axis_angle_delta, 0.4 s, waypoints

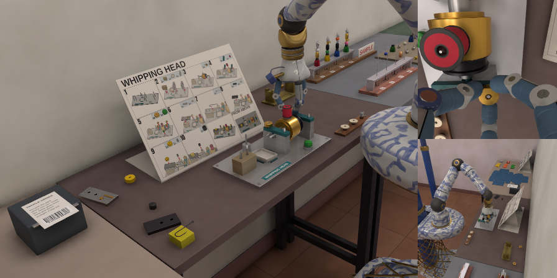R 413 122 86, -1 1 -100, 84 -55 -1, 16, tips 0 -14 145, 17 2 146, -12 10 146. Base. Camera -261 1056 581, 67 -60 -45, -70 -71 -9

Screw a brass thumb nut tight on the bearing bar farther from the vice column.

position: 0.1 0.0 -0.1; rotation: -0.07 -0.13 0.99 2.5; gripper: 1.8; thumb: 0.0 -0.1 0.0; index: 0.1 0.0 0.0; middle: 0.0 0.1 0.0
base: 0.0 0.0 0.0
